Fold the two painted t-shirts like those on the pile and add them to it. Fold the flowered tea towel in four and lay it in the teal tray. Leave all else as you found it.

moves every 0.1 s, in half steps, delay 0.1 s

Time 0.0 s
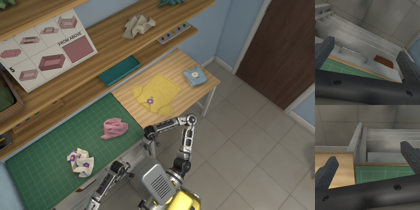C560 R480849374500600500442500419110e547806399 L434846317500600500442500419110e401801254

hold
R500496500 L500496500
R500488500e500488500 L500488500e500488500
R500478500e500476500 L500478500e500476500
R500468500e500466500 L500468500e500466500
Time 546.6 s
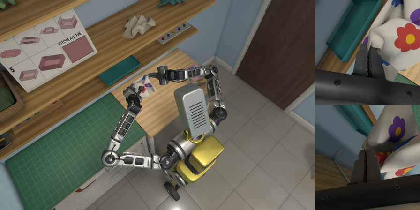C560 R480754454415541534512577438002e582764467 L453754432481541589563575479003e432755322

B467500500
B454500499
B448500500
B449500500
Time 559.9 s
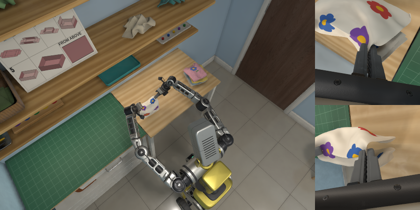C560 R486840465442580485554551567002e576819436 L458840441525580554425551459003e466816345

R492534509500496510500 L492534509512504498500
R492534509500498510500 L493534507511504498500
R495534507498498512500 L495532505511502498500
R502526498500496510500 L500526498510502500500
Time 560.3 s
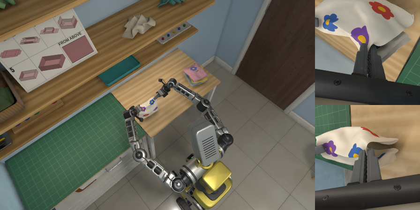C560 R484847467436575484548555568002e578825438 L456848443527575560425556465003e463822343

R510516487502498511500 L508516487510504502500
R515512482502498511500 L515510482510504502500
R517514483501498508500 L515512482510502500500
R515514482501496508500 L515514482510502500500
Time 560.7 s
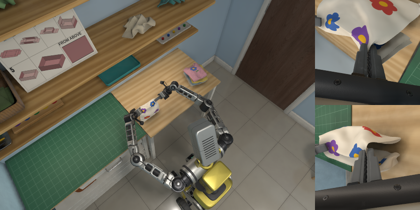C560 R486852466431571483543558569002e586832441 L457852442528571565424558470003e459827336

R515512482502496511500 L515514482510504500500e481512465
R515512480505498509500 L517510481510504502500
R518510479505498509500 L518510479510502504500
R518510477505498509500 L518512477510502504500
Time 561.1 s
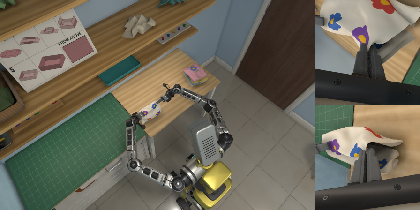C560 R489855461426566483537559572002e594836443 L461855437529565570423560477003e454830328

R520512479505498509500 L518510479510502504500
R518510479507498509500 L518510479510502504500
R518510479507498509500 L520510479510502504500
R518510477505496509500 L520510477510502504500
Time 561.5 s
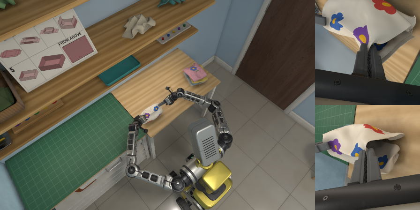C560 R493857456422561485532558575002e603840444 L465857432528561574421559482003e451833320

R520510479505496509500 L518512477509502506500
R520512479507498507500 L518512479509502506500
R518514479509500508500 L520512479509502508500
R518514479509500508500 L520514479509502508500
